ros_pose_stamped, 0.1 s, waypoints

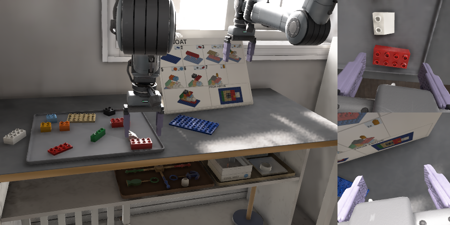R 486 -246 210, 0 0 -100, 0 -100 0, 94. L 204 202 55, 0 0 -100, -9 -100 0, 86. Base. Camera -666 417 486, 88 -30 -38, -30 -95 6
right_pose: {position: {x: 0.4856, y: -0.2463, z: 0.2096}, orientation: {x: 1.000, y: 0.000, z: 0.000, w: 0.000}}
right_gripper: {position: 0.0940}
left_pose: {position: {x: 0.2044, y: 0.2025, z: 0.0554}, orientation: {x: -0.999, y: 0.044, z: -0.002, w: 0.000}}
left_gripper: {position: 0.0860}
base: {forward: 0.0000, left: 0.0000, turn_left: 0.000}

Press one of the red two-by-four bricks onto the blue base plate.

right_pose: {position: {x: 0.4856, y: -0.2462, z: 0.2095}, orientation: {x: 1.000, y: 0.000, z: 0.000, w: 0.000}}
left_pose: {position: {x: 0.2045, y: 0.2032, z: 0.0504}, orientation: {x: -0.999, y: 0.044, z: -0.002, w: 0.000}}
left_gripper: {position: 0.0760}
base: {forward: 0.0002, left: -0.0006, turn_left: 0.000}
